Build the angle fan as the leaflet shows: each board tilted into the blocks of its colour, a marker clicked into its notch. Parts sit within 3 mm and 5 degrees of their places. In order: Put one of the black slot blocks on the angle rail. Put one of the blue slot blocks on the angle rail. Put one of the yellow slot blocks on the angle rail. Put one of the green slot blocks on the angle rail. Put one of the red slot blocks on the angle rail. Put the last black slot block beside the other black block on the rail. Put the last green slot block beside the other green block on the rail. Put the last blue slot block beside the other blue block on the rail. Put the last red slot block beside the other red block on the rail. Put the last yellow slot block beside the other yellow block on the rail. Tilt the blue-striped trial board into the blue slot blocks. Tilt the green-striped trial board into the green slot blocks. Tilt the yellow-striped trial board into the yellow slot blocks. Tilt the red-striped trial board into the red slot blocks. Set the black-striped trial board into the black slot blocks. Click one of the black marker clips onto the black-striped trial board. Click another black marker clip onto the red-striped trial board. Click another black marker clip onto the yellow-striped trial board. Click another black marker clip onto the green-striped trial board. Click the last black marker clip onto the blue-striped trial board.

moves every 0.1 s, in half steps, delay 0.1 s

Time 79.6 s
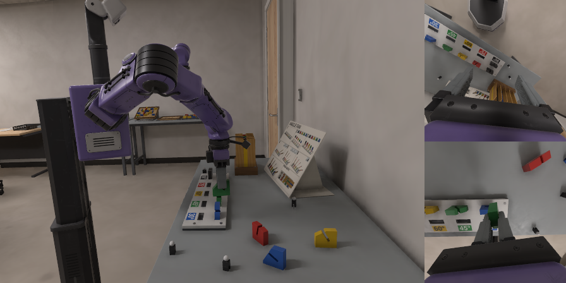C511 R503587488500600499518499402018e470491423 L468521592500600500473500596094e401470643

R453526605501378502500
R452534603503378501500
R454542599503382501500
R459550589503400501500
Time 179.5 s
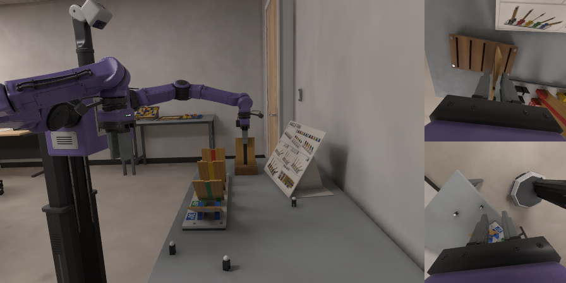C511 R436548443500600500417500556030e359511413 L542582634500600500491500400025e461506643

L500530500500500500488
L500514500
hold
hold
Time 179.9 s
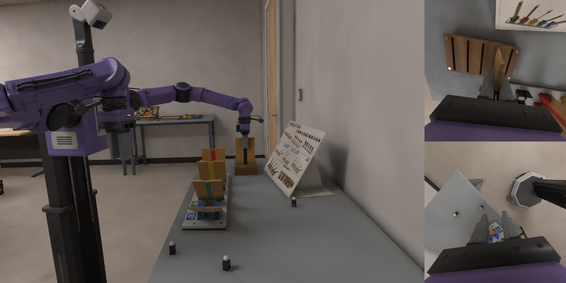C511 R436548443500600500417500556030e359511413 L542587634500600500491500400013e462509642

L500500500500500500487
hold
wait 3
L500498500
L500494500
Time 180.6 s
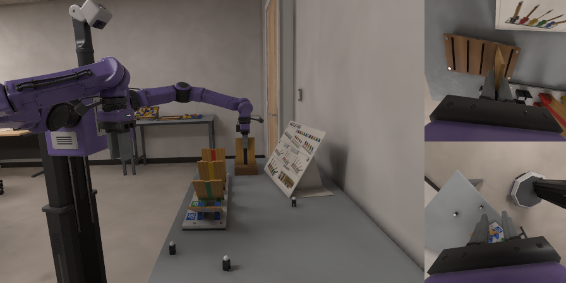C511 R436548443500600500417500556030e359511413 L542587634500600500491500400009e462509642

L500476500
L500456500
L499442498
L497438499
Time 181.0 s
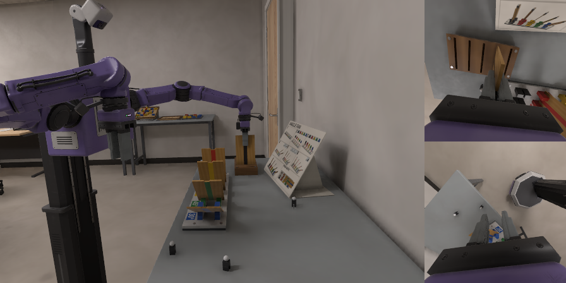C511 R436548443500600500417500556030e359511413 L542582634500600500491500400009e461508643

L497440499
L496442498
L480442485
L460442467
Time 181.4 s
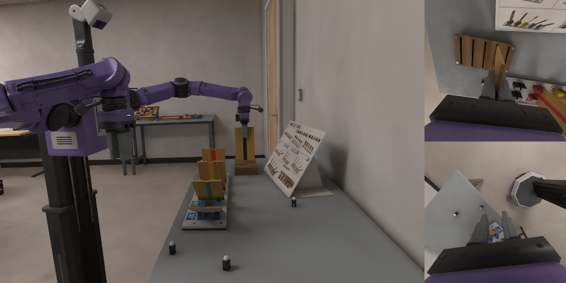C511 R436548443500600500417500556030e359511413 L542571634500600500491500400009e460503644

L429440442
L402442424
L385454409
L377470402
